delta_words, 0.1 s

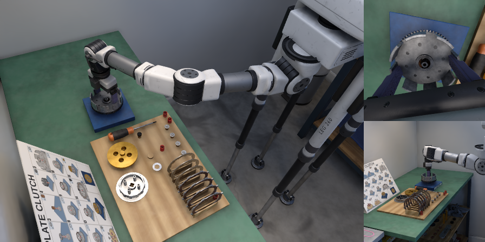R -247 840 779, 0 100 0, 76 0 -65, 95. Base. Camera 933, 5 78 62, 100 -7 0

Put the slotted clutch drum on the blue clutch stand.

R right 1 down 3 near 1 open 14 B500500500
